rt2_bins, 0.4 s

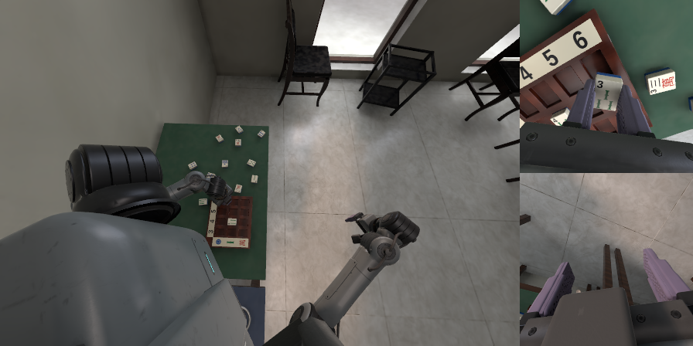R 535 -119 218, 0 0 -100, 0 -100 0, 94. L 139 299 74, 0 0 -100, 95 31 0, 31. Base. Head 59 69. Camera 188 48 929, 18 31 -93, 86 -51 0

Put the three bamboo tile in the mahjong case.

0 128 128 128 128 128 128 0 110 75 128 127 128 184 255 128 128 128 128 128
